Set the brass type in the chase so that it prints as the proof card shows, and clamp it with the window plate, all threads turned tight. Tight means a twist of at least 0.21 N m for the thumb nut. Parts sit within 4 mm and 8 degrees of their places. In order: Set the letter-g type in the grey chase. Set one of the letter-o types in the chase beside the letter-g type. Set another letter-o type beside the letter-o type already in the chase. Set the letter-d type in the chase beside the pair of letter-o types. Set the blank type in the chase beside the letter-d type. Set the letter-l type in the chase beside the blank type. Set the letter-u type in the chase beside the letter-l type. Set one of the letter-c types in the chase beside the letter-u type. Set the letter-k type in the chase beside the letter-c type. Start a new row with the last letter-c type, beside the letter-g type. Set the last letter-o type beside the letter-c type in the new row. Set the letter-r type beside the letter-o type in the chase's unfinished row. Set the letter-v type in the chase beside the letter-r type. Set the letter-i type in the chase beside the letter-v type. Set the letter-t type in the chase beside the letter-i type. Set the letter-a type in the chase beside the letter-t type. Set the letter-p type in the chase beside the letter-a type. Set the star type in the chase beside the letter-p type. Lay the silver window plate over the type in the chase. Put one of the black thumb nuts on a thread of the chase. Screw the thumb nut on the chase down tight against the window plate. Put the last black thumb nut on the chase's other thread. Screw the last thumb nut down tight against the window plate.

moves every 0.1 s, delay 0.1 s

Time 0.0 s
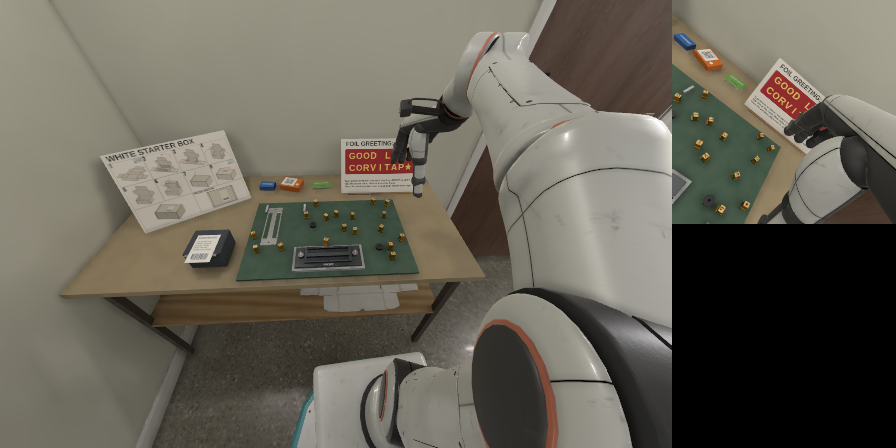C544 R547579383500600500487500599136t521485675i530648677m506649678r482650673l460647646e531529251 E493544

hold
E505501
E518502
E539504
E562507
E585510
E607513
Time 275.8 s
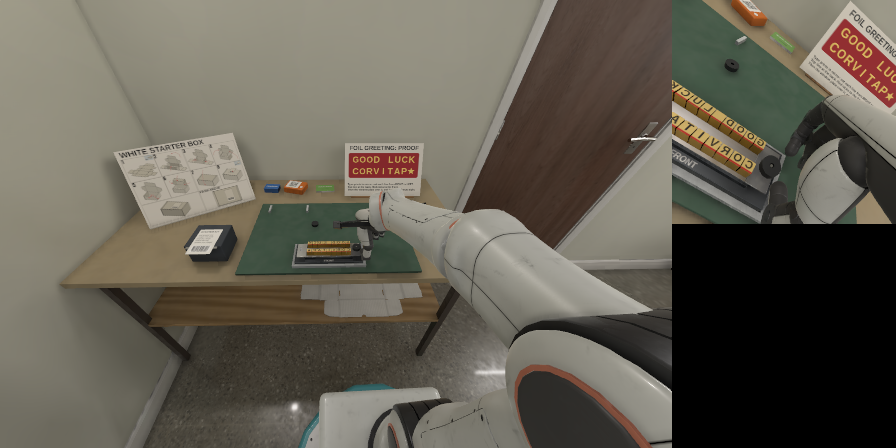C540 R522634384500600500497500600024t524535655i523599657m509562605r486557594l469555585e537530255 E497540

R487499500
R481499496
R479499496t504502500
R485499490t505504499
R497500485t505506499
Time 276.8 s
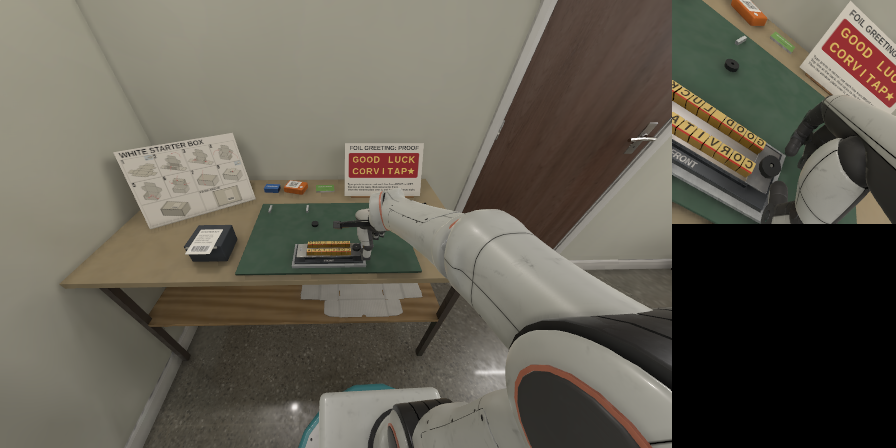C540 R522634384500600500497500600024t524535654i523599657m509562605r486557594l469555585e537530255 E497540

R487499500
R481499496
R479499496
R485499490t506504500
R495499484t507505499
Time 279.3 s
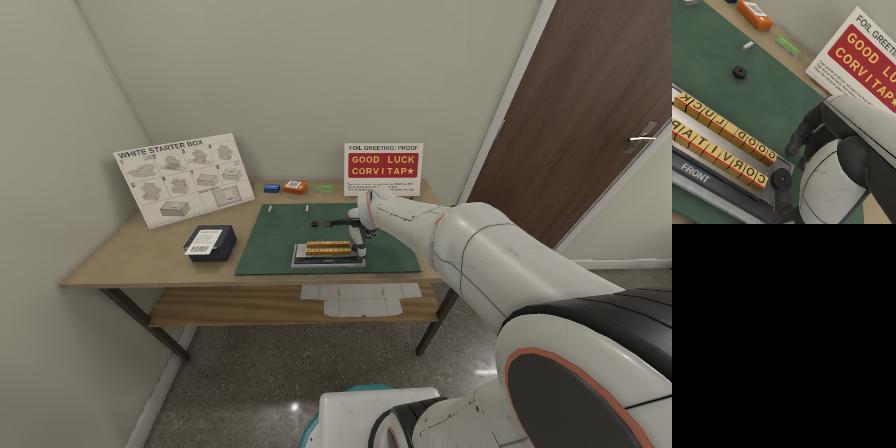C540 R514634382500600500497500600026t522533655i523599657m509562605r486557594l469555585e537530254 E497540

R501500488499494500500t504503499
R507500497499488500500t500501500
R510499502500485500500t499499500
R507499502500484500500t498499500
R503499501500483501500
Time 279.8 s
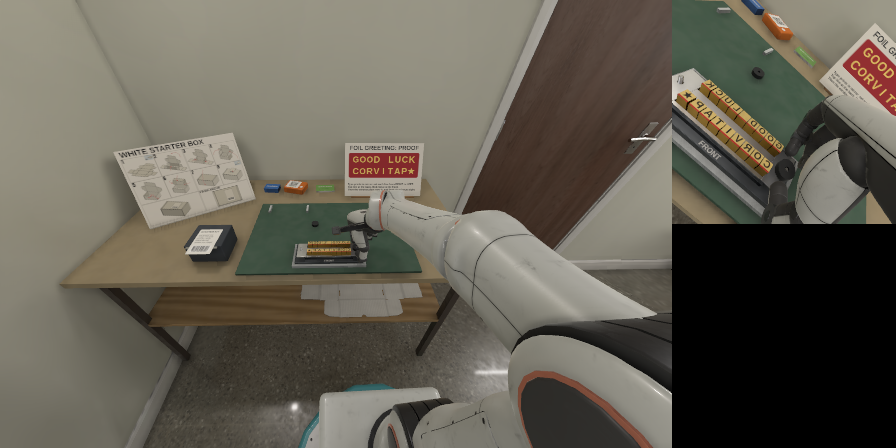C540 R517634380501600500475500597024t524535654i523599657m509562605r486557594l469555585e537531253 E497540

R500499501500485501500
hold
hold
hold
Rt501504500i501495500
R501500499i501496498r500500499l501500499
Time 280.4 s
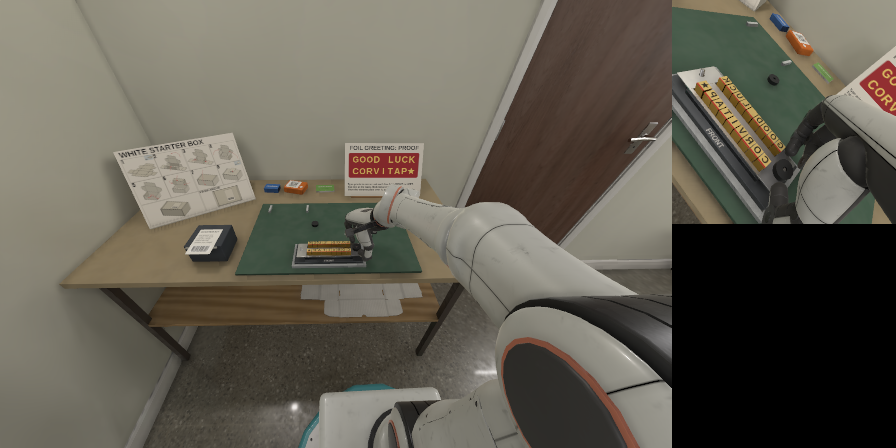C540 R517634380500600500463500593025t523534654i523599657m509562605r486557594l469555585e537530255 E497540

Rt500501500i500499499r500500501l501500500
Rt500502499i500497499r499500500
Rt500507498i501492498m500500497r500500497l500501497
Rt500500501i500500501m500500501r500500501l500501500
Rt500501500i500499500m500500501r500500501
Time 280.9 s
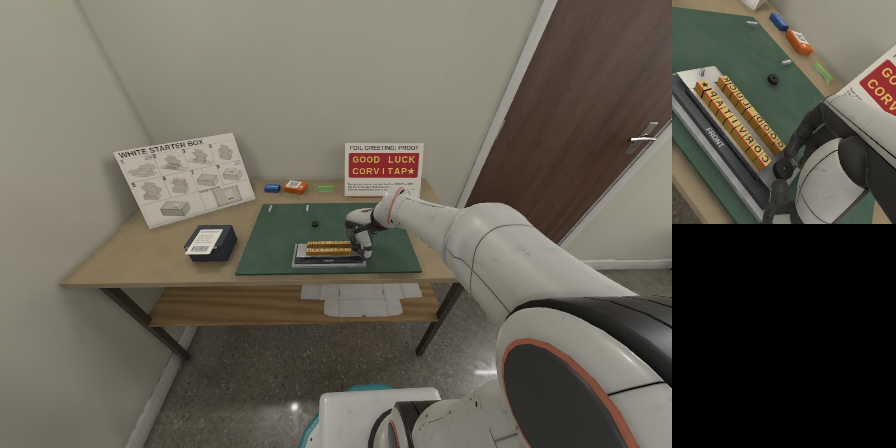C540 R517634380500600500463500593014t524541653i525591655m509562603r486557592l470556583e537530255 E497540

Rt500497502i499504502l500499502
Rt500503501i500496501
Rt500505501
Rt500506500i500495500
Rt500499500i501495500
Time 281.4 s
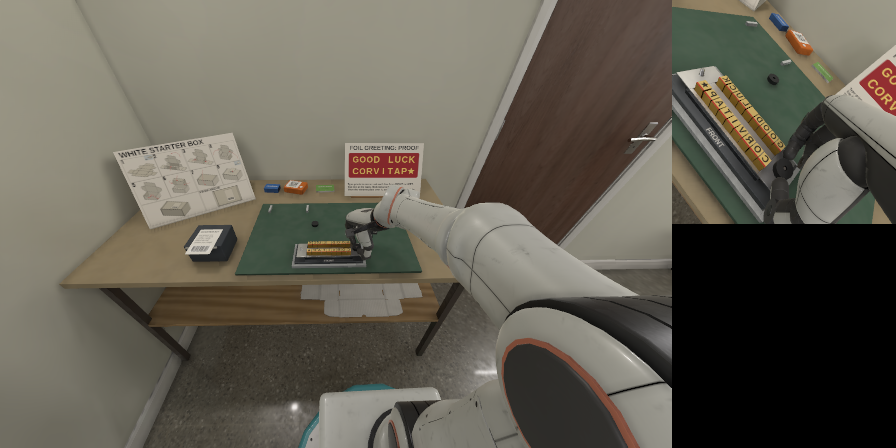C540 R517634380500600500463500593012t524542655i525590657m509562605r486557594l469555585e537530255 E497540

Rt500498499i500498500
Rt501503498i501495498m500500499r500500499l501501499
Rt502511495i502490494m500500496r500500496l501501496
Rt501513495i502488494m500499495
Rt501510496i502490495m500500495r500500496l501501496
Rt501511497i502489496m500500495r500500496l501501496
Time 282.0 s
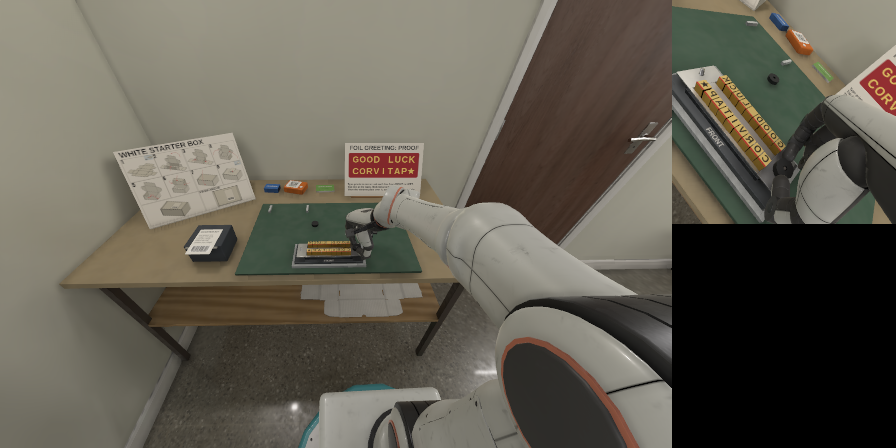C540 R517634380500600500463500593009t524544654i525587656m509561601r486557590l470556581e537530255 E497540

Rm500500496r500500496
Rt502511496m500500496r500501496l500501497
R500500499500501500500m500500496r500501496l500501497
R501500499500506500500
R501500499500511500500i502489495m500500496r500501496l500501497
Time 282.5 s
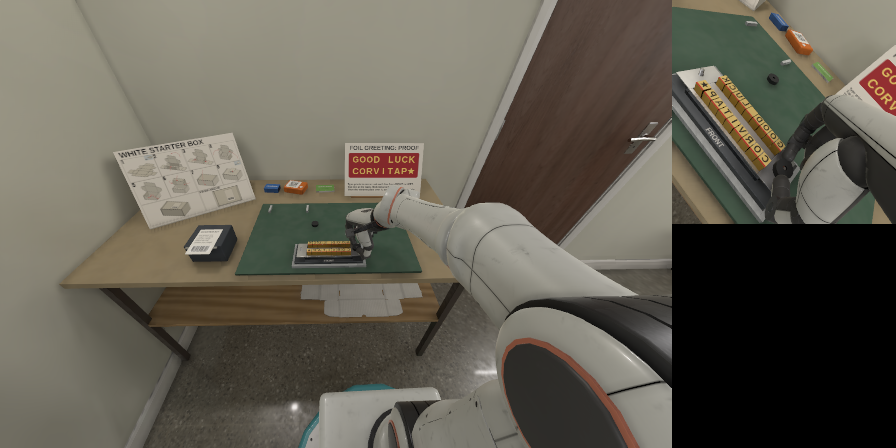C540 R517634380500600500463500593009t524544654i525587656m509562595r486558585l470558577e537530255 E497540

R501500499500513500500t502513495i502487494m500501497l500501497
R501500499500513500500t502514494i502486493m500501497r500501497
R501500499500512499500t503515494i502485493m500502498r499502498
R501499499500512499500
R500499499500512500500r499502499
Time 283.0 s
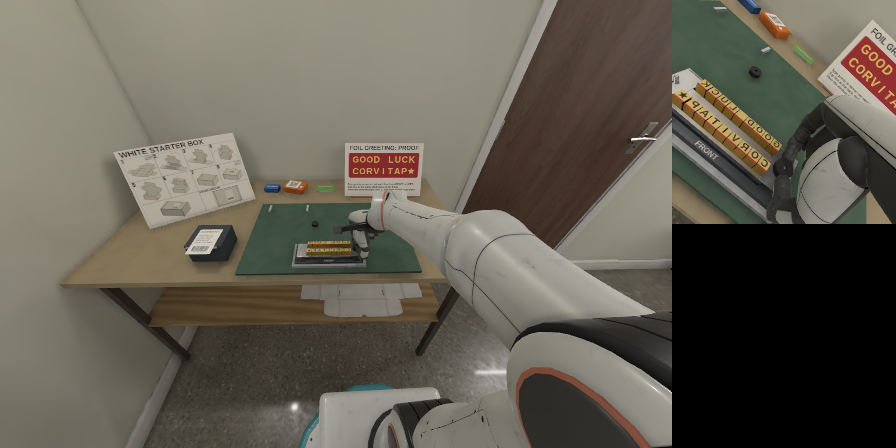C540 R517634380500600500487500599009t522545654i525586656m509563589r486559580l469559573e538531252 E497540

R500499500500511500500
hold
R501499500
hold
hold
R501499499500507500500t506515494
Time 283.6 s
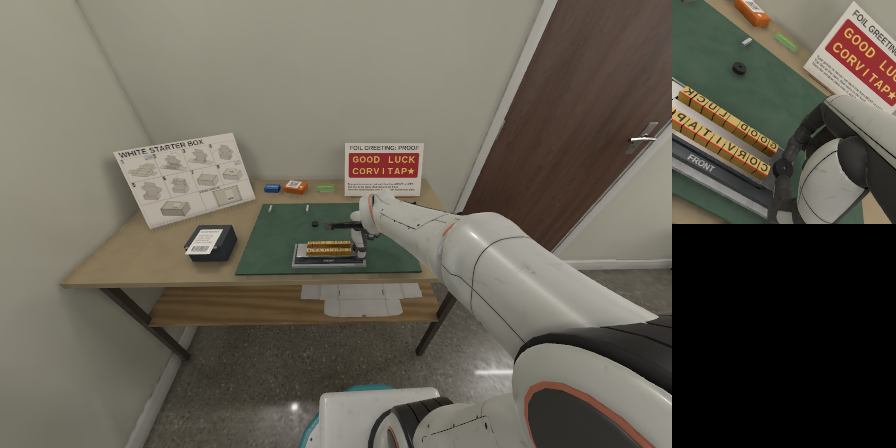C540 R517634380500600500499500600009t521545654i525586656m509564589r485560580l469559573e538531251 E497540

R501499499500513500500
R500499499500515500500
R501499499500515499500
R501499499500515499500
R501499499500515500500
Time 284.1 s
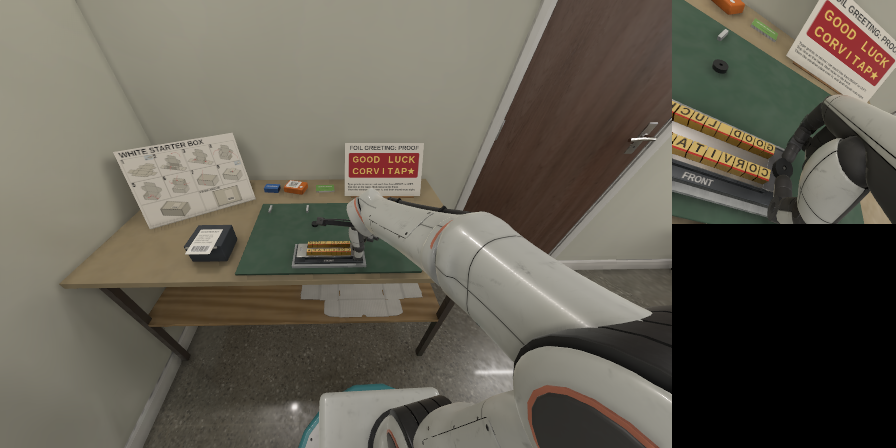C540 R517634379500600500522500598008t522545654i525585656m509564589r485560580l469559573e538531253 E497540

R500499500500509500500
R500499500
hold
R501499500500501500500
hold
Rt507516493i502488494
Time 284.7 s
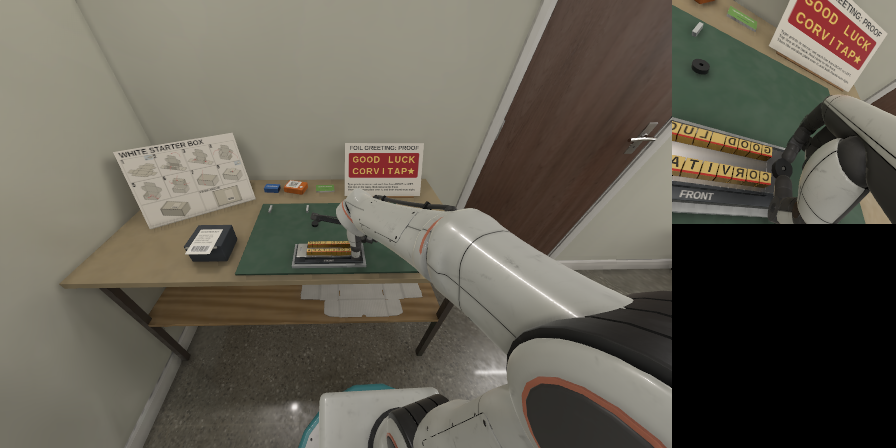C540 R517634379500600500532500595009t521544654i526585656m509564589r485560580l469559573e538530254 E497540

Rt506512495i502491496
Rt502504499i501497499
Rt500499500i500501500
Rt500499500
Rt500498500i499502500
Ri499502500
Rt501495500i499507500m500499502r500499502l500499502
Rt502495500m500499508r501496504l500500504
Rt502497500m500497510r500498508l500499505
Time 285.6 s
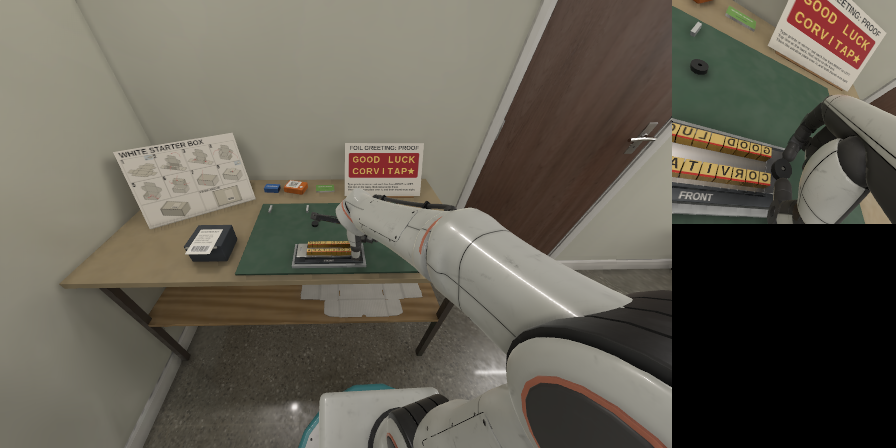C540 R517634379500600500533500594016t521539654i524591656m509563590r486560581l469559574e538530254 E497540

Rt502500500m500498510r500499506l502497507
Rm500500508r500500504l501497506
Rr500500503l501498504
Rm499501503r500500503l500500503
Rr500500503
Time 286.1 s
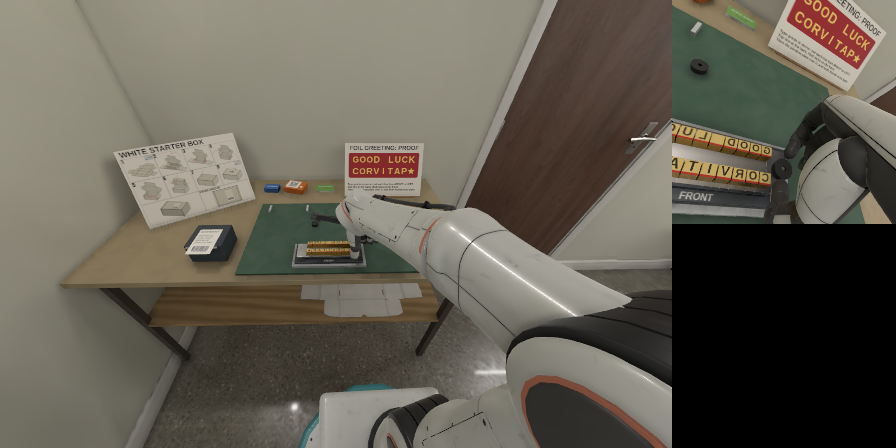C540 R517634379500600500533500594018t523538654i524594656m509562604r486557589l469555582e538530254 E497540

Rm500500501r500500503l501500502
R500500499500498500500r500500503
R499500499500490500500
R499499499500482500500
R500499500500479500500
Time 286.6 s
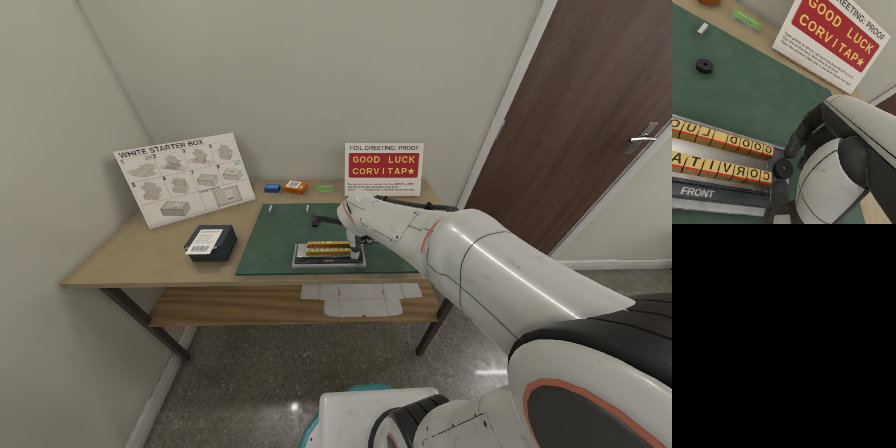C540 R517634379500600500523500597018t523538654i524594656m509562605r486557593l470555585e538531252 E497540

R501499500500480500500
R501499500500481501500
R500499500500482501500
R500499501501483501500
R500499500501483501500
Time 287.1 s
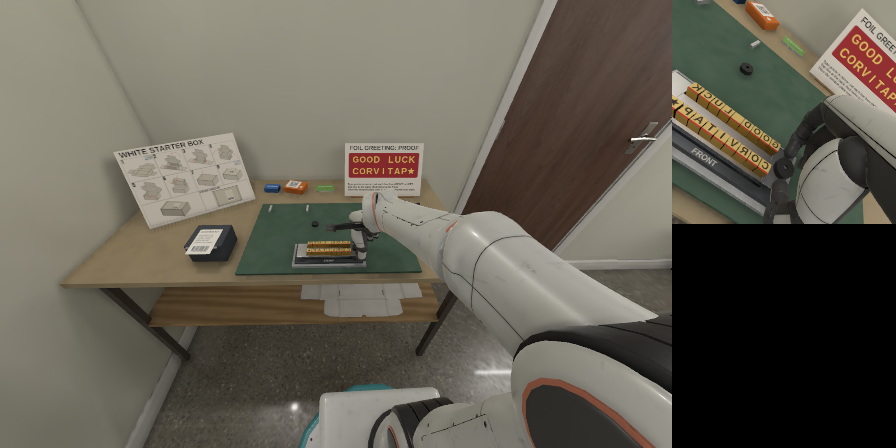C540 R517634380501600499486501599018t523538654i524594656m509562605r486557593l470555585e537531252 E497540

R500499500500482501500
R500499500500484501500
R500499500500491501500
Rt501504500i500497500
Rt501505500i500496500
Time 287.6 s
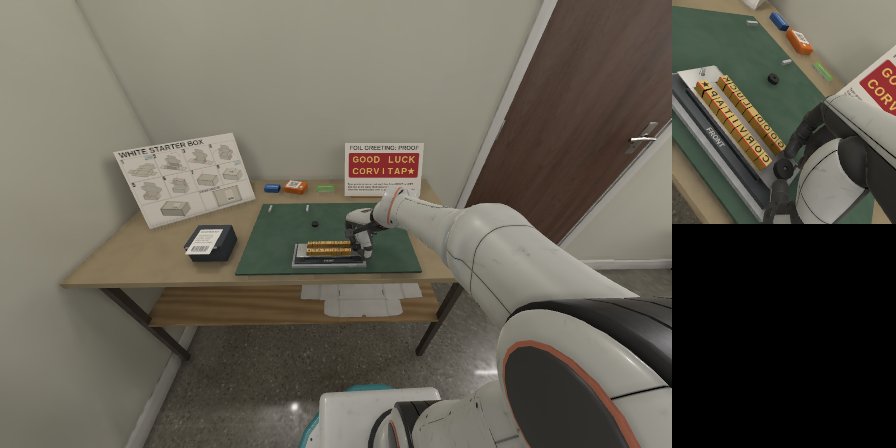C540 R517634380501600500462500593018t523538654i524594656m509562605r486557593l470555585e537530255 E497540

Ri501496500
Ri500495500
Rt500498500i500495500
R500500500t500497500
Rt500502499i500497498r500500499l500500499
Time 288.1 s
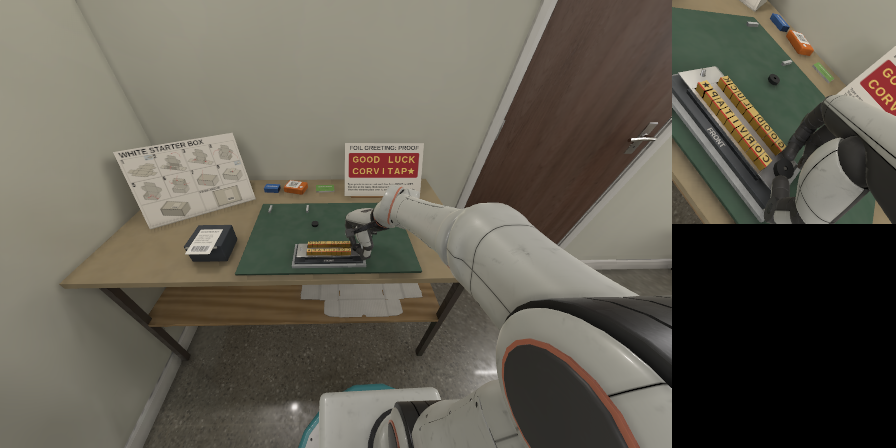C540 R517634380500600500463500593012t524542654i525588657m509562605r486557593l470555585e537530255 E497540

Rt501509497i502492496m500500496r500500496l500500497
Rt501514495i502488494l501500496
Rt501508497i501492496m500500495r500500496l501501496
Rt501509497i501490496m500500495r500500496l501501496
Rt502510497i502490496r500500496
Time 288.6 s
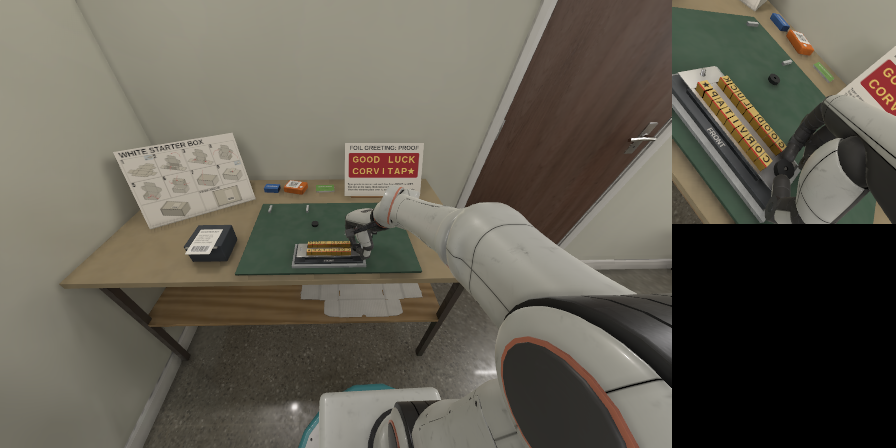C540 R517634380500600500463500593009t524544653i525587655m509562600r486557589l470556580e537530255 E497540

Rt502511496i502488495m500500496r500501496l500501497
Rt502513495i502487494m500500496r500501496l500501497
R501499499500501500500t502515494i503485493m500500496r500501496l500501497
R501499499500506500500m500500496r499501496l500501497
R501499499500511500500t502515494i503484493m500501496l500501497
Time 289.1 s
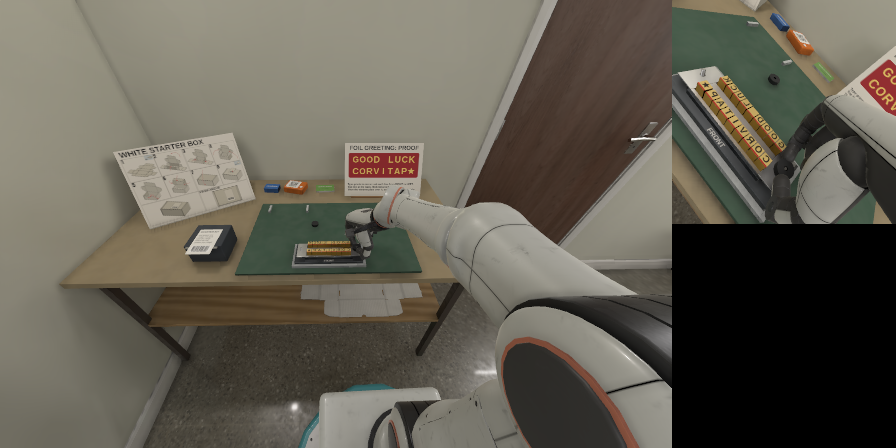C540 R517634380500600500464500593008t524545654i525586656m509562593r486558582l470558575e537530254 E497540

R501499499500513500500r499502498l500501498
R501500499500513500500
R502500499501512499500t504515494m500501499r500502499l500501499
R502500499500512499500
R502500499500513500500
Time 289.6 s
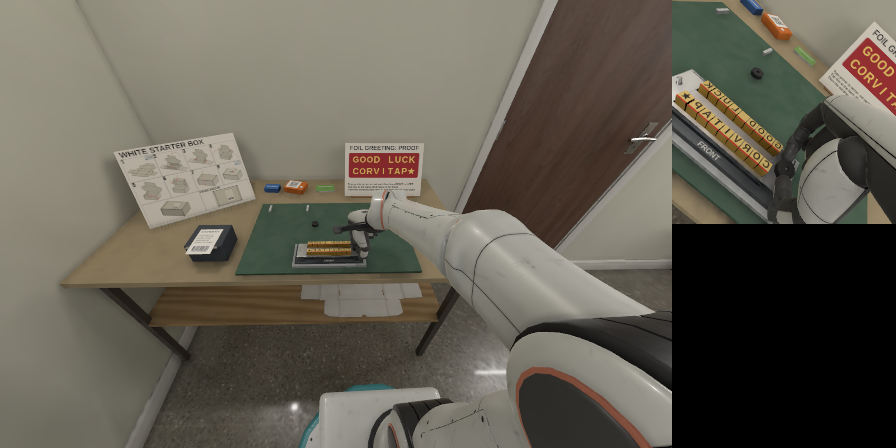C540 R517634380500600500486500599009t522545654i526587656m509563589r486560580l469559572e538531252 E497540

R503500500500512500500
hold
Rt506516494i502485493
R502500499500501500500
hold
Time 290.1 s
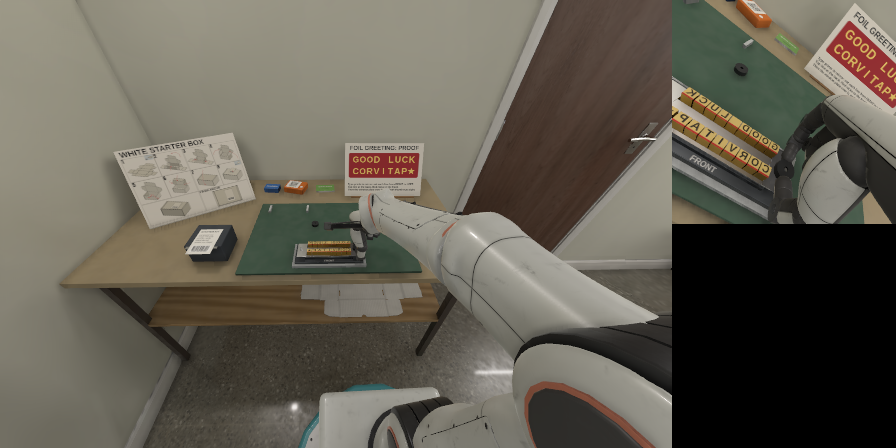C540 R517634380500600500498500600010t521544654i526586656m509564589r486561580l469560572e538531251 E497540

hold
R502500499500507500500
R503500499500513500500t507517494
R502500499500516500500
R500500499500516500500
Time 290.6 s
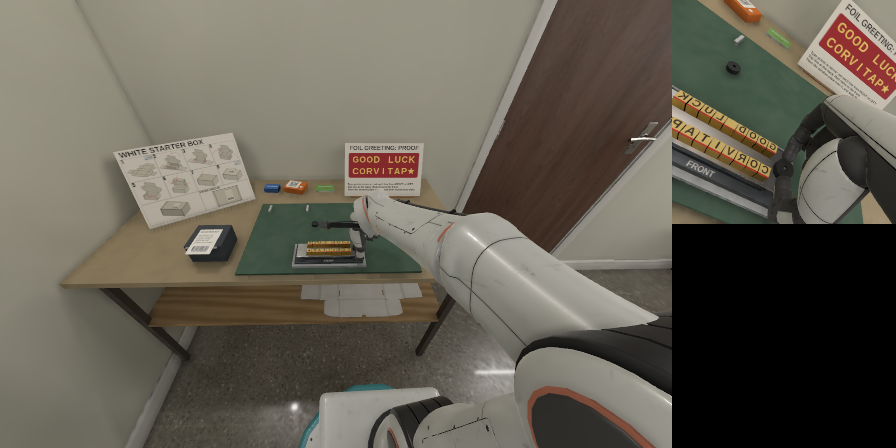C540 R517634379500600500511500599009t522545654i525586656m509564589r486561580l468560572e538531252 E497540

R500500499500515500500
R500500499500514499500
R501500499499509499500
hold
hold
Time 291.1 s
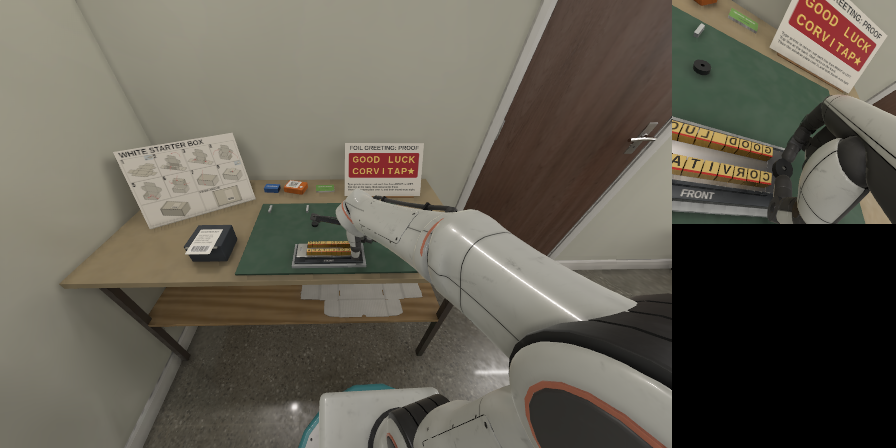C540 R517634379500600500532500595009t522545654i525586656m509564589r486561580l468560572e538530253 E497540

R500500500500501500500t506512495i502489495
Rt502504499i501496499
Rt500499500i500501500
Rt500499500
Rt500498500i499502500
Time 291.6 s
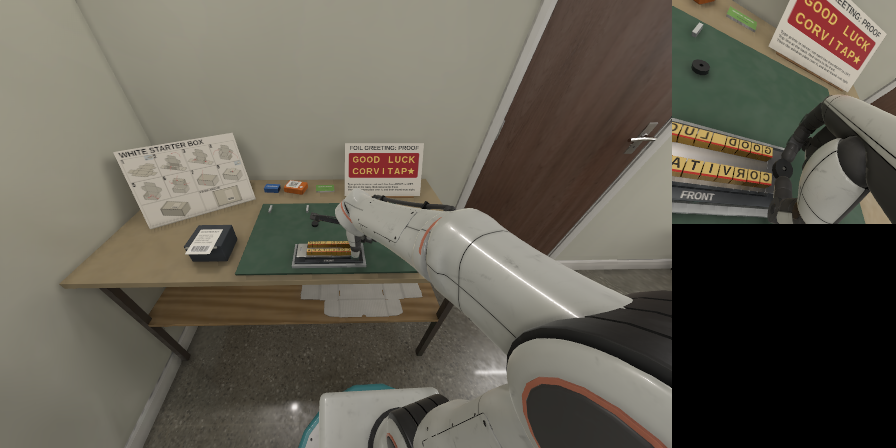C540 R517634379500600500533500595011t521543654i525587656m509564589r486561580l469560572e538530254 E497540

Rt501498500i500502500
Rt501495500i499507500m500499502r500499502l500499502
Rt502495500i499507500m500499508r500496505
R501499499t502498500i499505500m500497510r500497509l501498505
Ri500501500m500498510r500500506l502497508
Rm500500508r500500504l501499505
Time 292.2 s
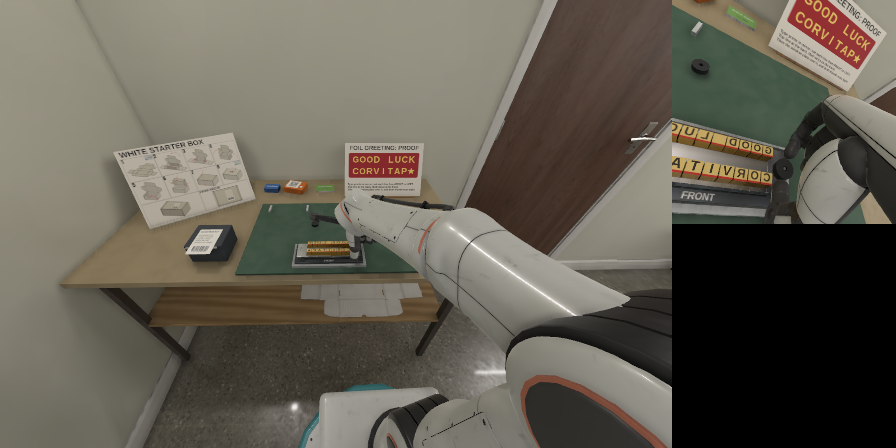C540 R517634379500600500533500594019t523538654i524595656m509561598r486557586l469558576e538530254 E497540

Rr500500503l500501504
Rm499501503r500500503l500500502
Rr500500503l500500502
Rr500500503l500499502
R500499500t500497500i499503500m500500501l501499502
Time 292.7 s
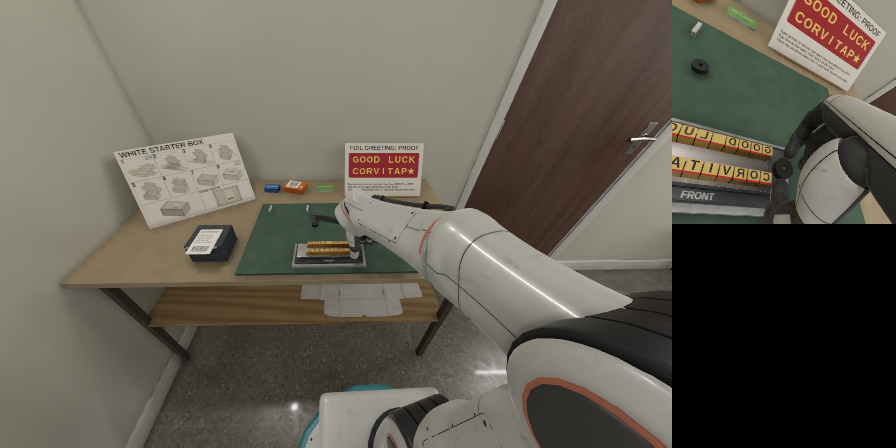C540 R517634379500600500533500594018t524539654i524595656m508562605r486557592l469557583e538530254 E497540

R500497500t500496500i499504500r500500502
R501494500l501499501
R501490499
R500486499
R500484500
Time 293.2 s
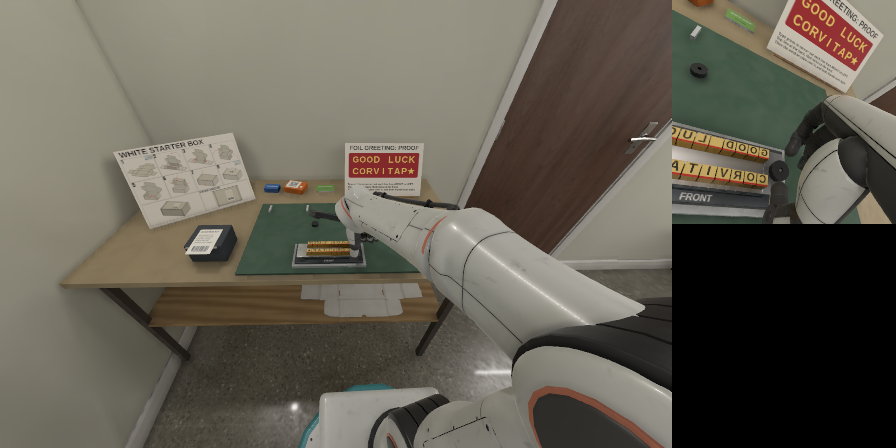C540 R517630379500600500533500594024t523535654i524598656m509562606r486557594l470555584e539531252 E497540

R499484502500499500500
R493488508500496500500
R485494516500493500500
R475498527500489500500
R468499535500486500500
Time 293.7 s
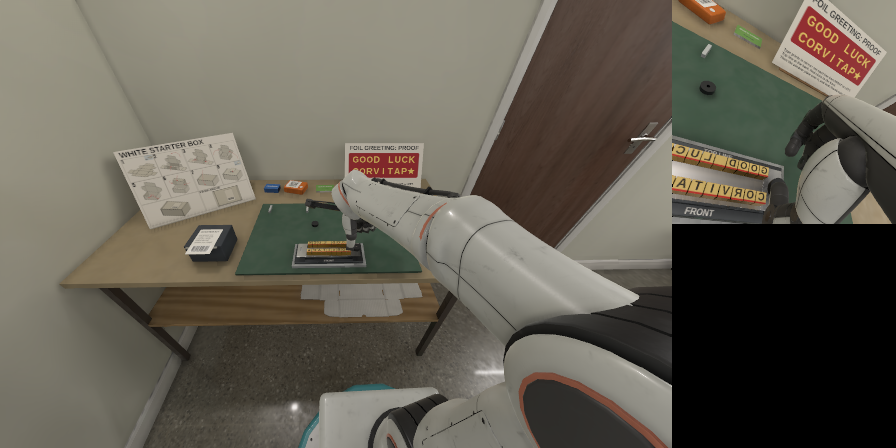C540 R510625386500600500523500597024t523535654i524599656m509562606r486557594l470555584e537530258 E497540

R465499539500484500500
R465499539500483501500
R465499539501483501500
R464500539502484502500
R467506536502485502500
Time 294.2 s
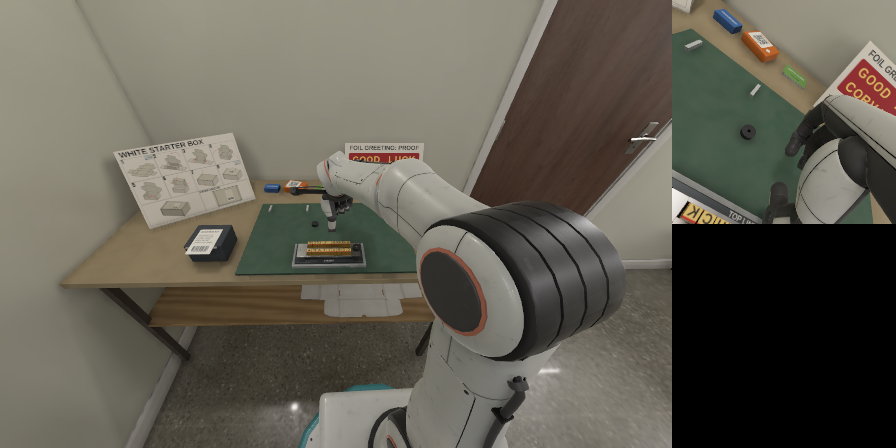C540 R491625408501600499492502600024t523535654i524599656m509562606r486557594l470555584e530533280 E497540

R472512531501487502500
R482517521501491502500
R491517510502496502500
R498510502
R500503500502500501500
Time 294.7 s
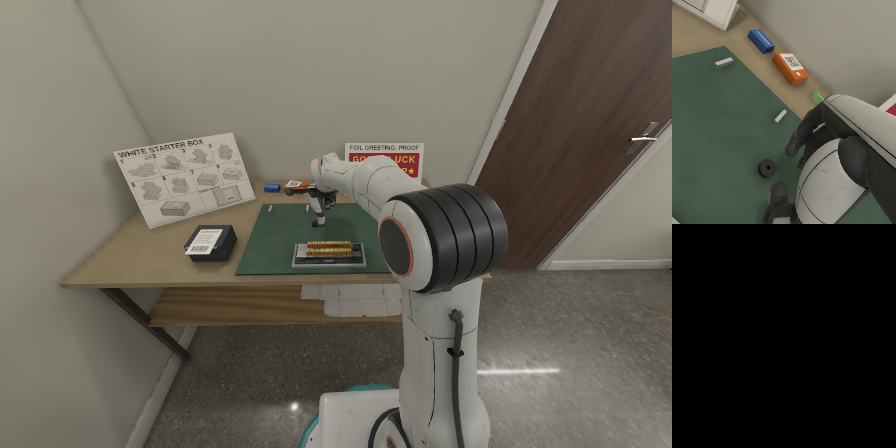C540 R482633417501600499478501597024t523535654i524599656m509562606r486557594l470555584e526538292 E497540

hold
hold
R498505500500505501500
R495511502500509500500
R495515502500508500500
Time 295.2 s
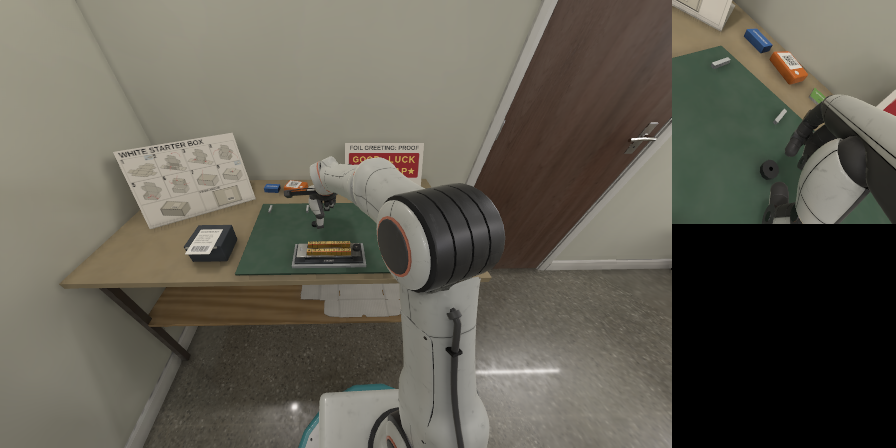C540 R480636418500600500484500599024t523535654i524599656m509562606r486557594l470555584e524538293 E497540

R497514502500506500500
R499513500500504500500
R500510499
R501504499
hold
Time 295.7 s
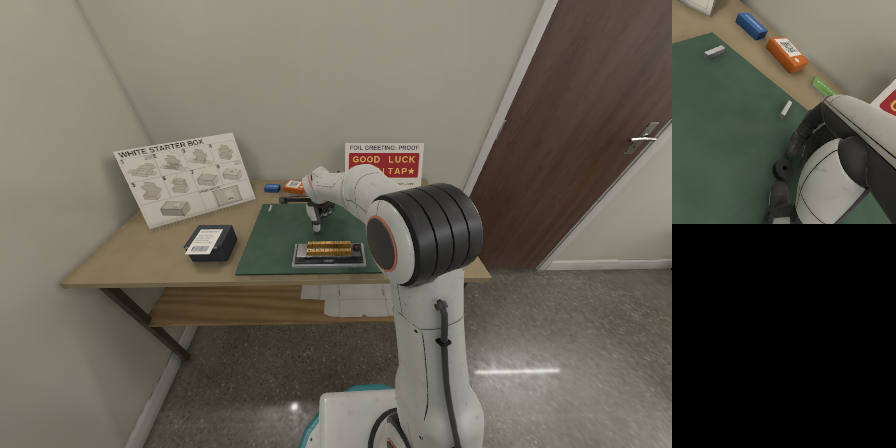C540 R479643419500600499491501600024t523535654i524599656m509562606r486557594l470555584e523540296 E497540

hold
Rt501505500i501497500
Rt501511500i501492500
Rt501514500i502488500
Rt500509500i501488500
Rt500498501i500496500
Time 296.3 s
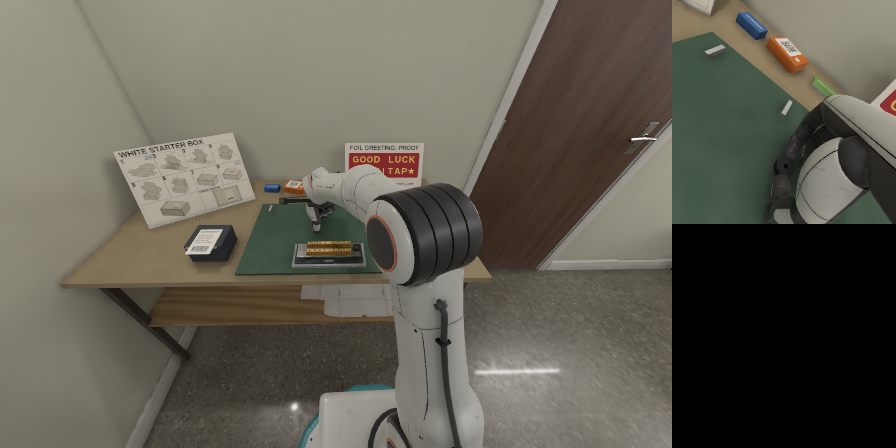C540 R479642419500600500491500600009t524545655i525590658m509562605r486557594l470555584e523540296 E497540

Rt500495499i500498498m500500499r500500499l500500499
Rt501500497i501495496m500500495r500500496l501500496
Rt500505496i501494496
R501497499m500500495r500500496l501501496
R501487499t501509498i501493498m500500496r500500496l501501496
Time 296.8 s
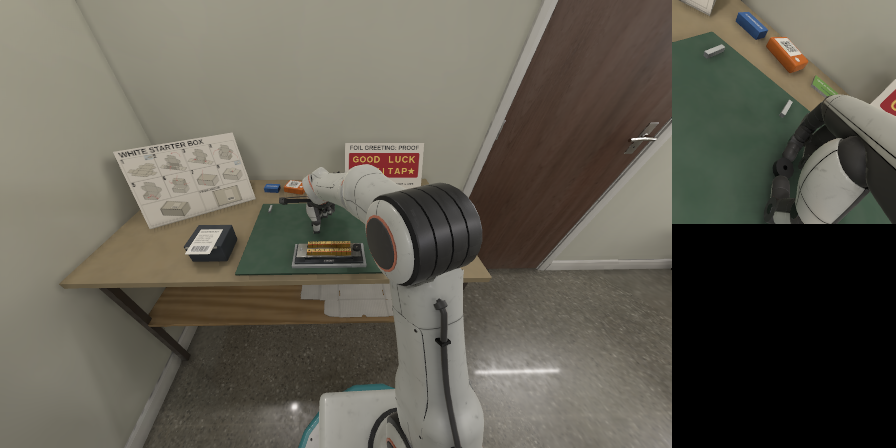C540 R479642419500600499491501600010t524543653i525587655m509562600r486557590l470556580e523540296 E497540

R500475498m500500496r500500496
R500465491501499500500m500500496r500501496l500501497
R499463481500498500500t501508498i501491497m500500496r499501496l500501497
R497470467500497500500m500500496r499501496l500501497
R495483455499496500500m500500496r499501496l500501497
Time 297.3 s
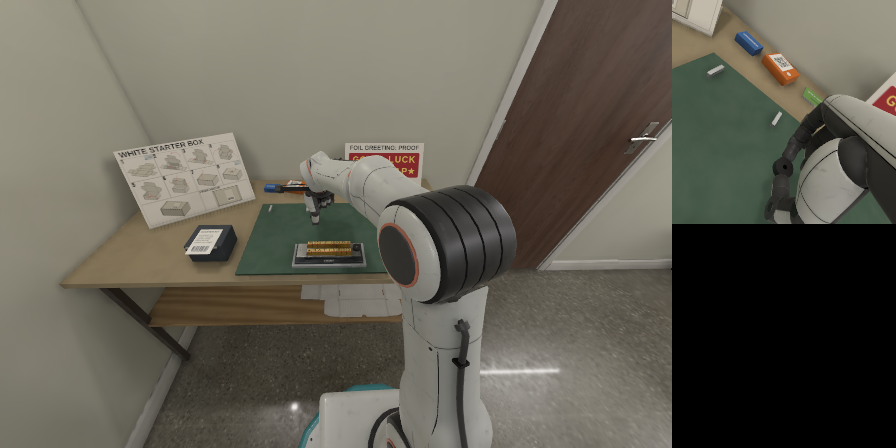C540 R478626411500600501488499599009t525544654i525587656m509562594r486558583l470558575e526535285 E497540

R494493448499495500500m500501496
R494498446499495500500r500502498l500501498
R494503447499495500500m500502498l500501499
R495505452499495500500
R497510467498497500500r499502499
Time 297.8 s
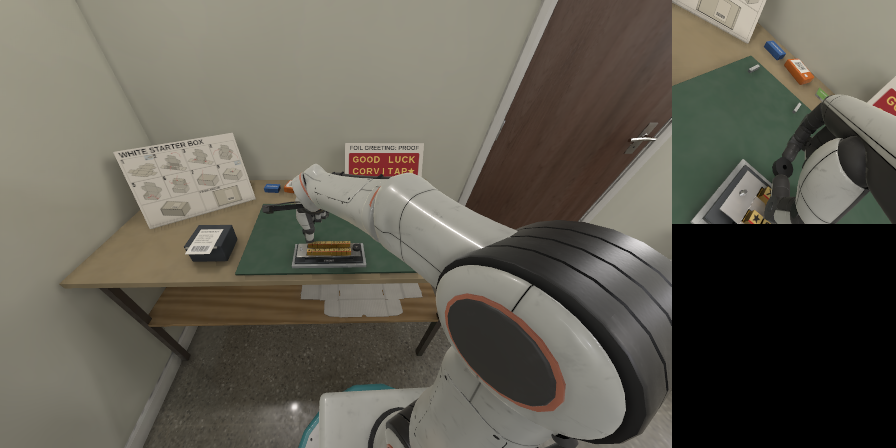C540 R475625384500600502479498598010t525544654i525587656m509564589r486560580l469559572e534530264 E497540

R499512481498498500500
R500509492
R500503497t501505498i501494498
Rt501503499i501497499
R501500500499500500500
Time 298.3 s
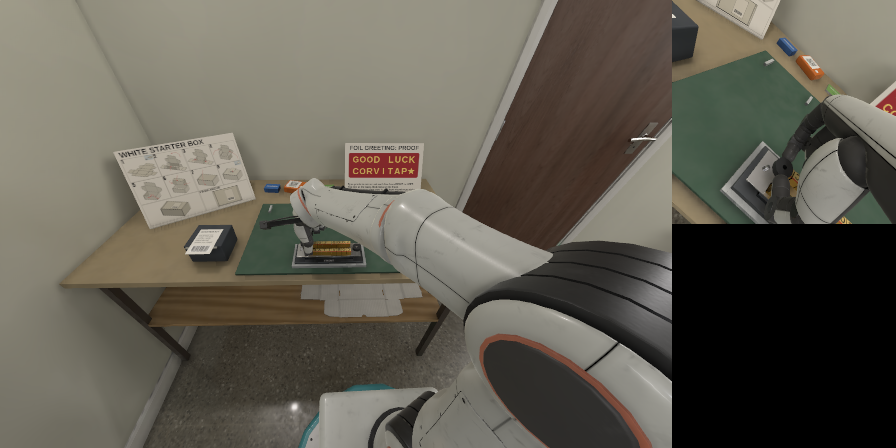C540 R474629379500600500478500597011t525543654i525587657m509564589r485561580l469559572e535530262 E497540

Rt500503499m500500501
Ri500496498
R499499499
R494500499502500500500
R490502498503500500500
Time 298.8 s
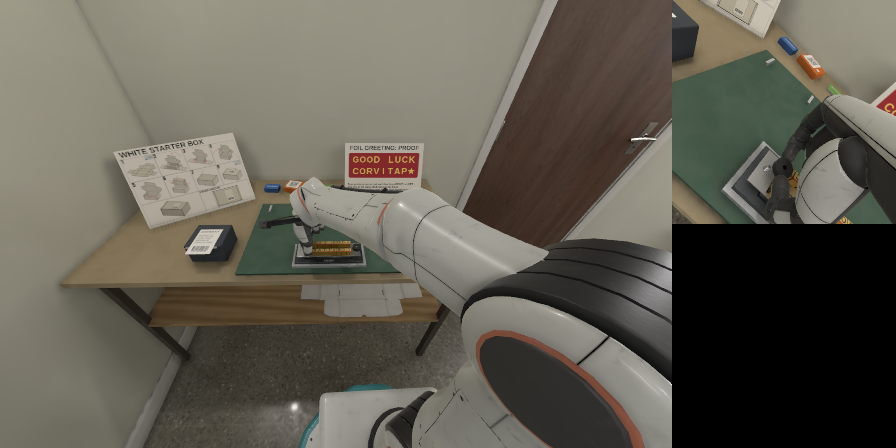C540 R473629379500600501478499597011t525543654i525588657m509564590r485561580l469559572e535530262 E497540

R492503497
R497502497501500500500
R500502498501501500500t500504499
R501502499500502500500
R502502500500504500500m500500499
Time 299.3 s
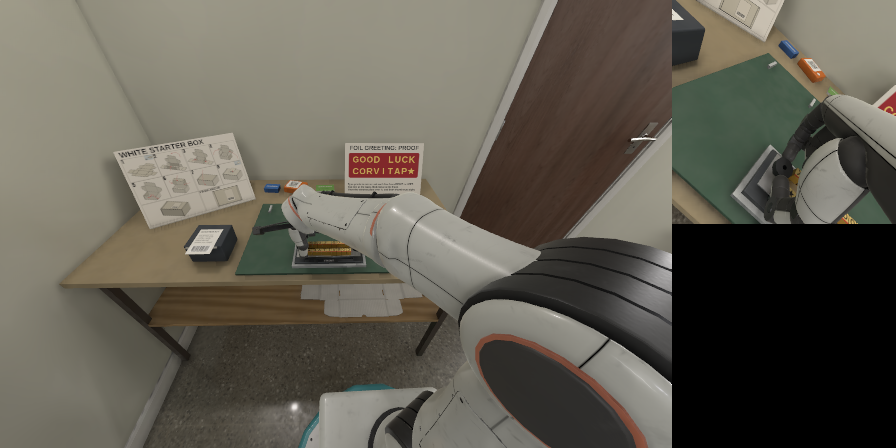C540 R471631378500600503479497598011t525543654i525588657m509564590r485561580l469559572e535530263 E497540

R502501501500505500500
R502501501500505500500
R501501502500505500500i501495498
R501501500500505500500
R501501499500505500500t501505498
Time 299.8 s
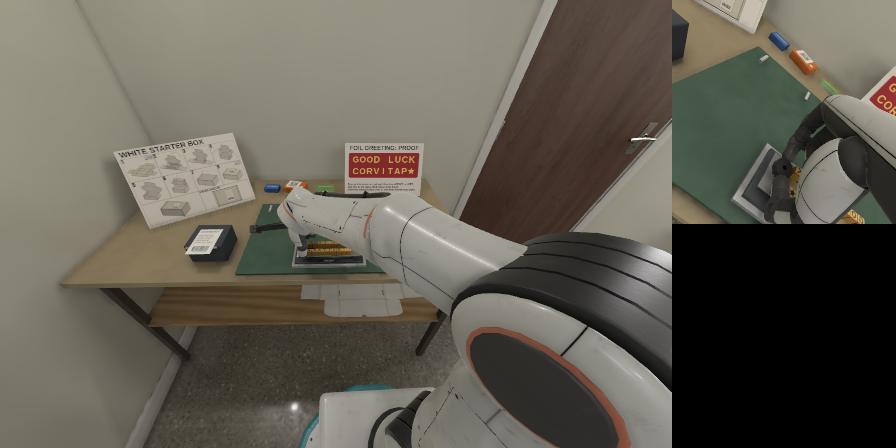C540 R471632379500600503489497599011t524543654i525587656m509564589r485561580l469559572e534530264 E497540

R501501499500505500500t501504499i501496499
R500501499500505500500t501505498i501495498
Rt500506498
Rt500505499
hold
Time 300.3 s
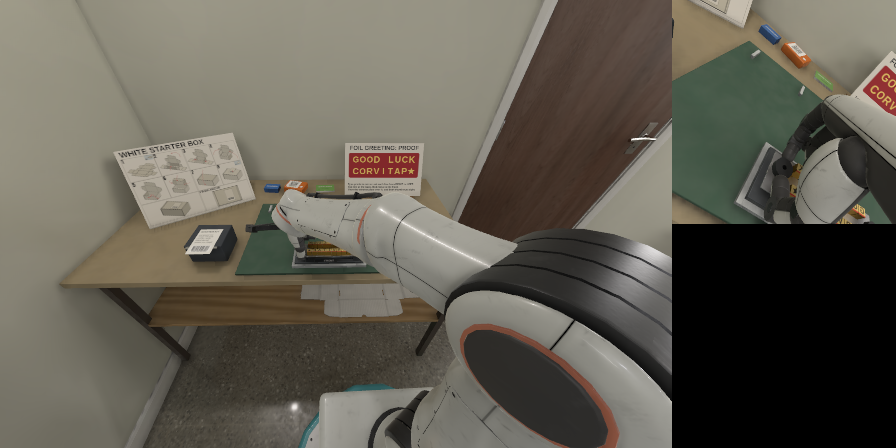C540 R471632379501600503495497600011t525543654i525587657m509564589r485561580l469559572e533531264 E497540

R501499499t500504499i500496498
hold
Rm500500501
R501500500500502500500
R501501500499504500500l501500501
